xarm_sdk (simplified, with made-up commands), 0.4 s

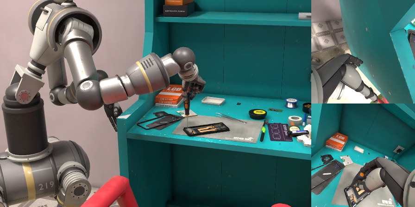R 518 -486 878, -8 22 -97, 90 44 3, 14, tips 14 25 105, 21 53 106, 6 50 105, -9 37 47, -18 35 43. L 356 -233 727, -15 -90 -41, -48 -30 83, 81, tips 13 10 103, 18 -89 104, 3 -89 105, -11 -90 102, -24 -88 86. Camera -230 -1834 1407, 39 86 -34, 90 -43 -3
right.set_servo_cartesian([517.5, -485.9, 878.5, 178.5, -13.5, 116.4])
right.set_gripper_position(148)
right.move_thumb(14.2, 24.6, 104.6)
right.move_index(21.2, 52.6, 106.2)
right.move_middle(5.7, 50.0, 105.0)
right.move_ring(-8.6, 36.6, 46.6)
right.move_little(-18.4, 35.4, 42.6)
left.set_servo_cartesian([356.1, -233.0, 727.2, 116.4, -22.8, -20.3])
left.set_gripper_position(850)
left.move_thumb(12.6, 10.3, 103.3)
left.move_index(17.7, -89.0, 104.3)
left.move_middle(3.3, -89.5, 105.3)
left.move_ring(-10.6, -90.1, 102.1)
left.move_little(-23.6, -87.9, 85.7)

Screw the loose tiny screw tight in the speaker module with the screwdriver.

right.set_servo_cartesian([517.9, -486.0, 877.7, 178.5, -13.5, 126.0])
right.set_gripper_position(0)
right.move_thumb(17.2, 36.0, 101.5)
right.move_index(18.1, 42.0, 102.4)
right.move_middle(5.7, 49.8, 105.0)
right.move_ring(-8.7, 36.8, 46.3)
right.move_little(-18.1, 35.4, 42.6)
left.set_servo_cartesian([356.2, -233.1, 727.0, 116.4, -22.8, -20.3])
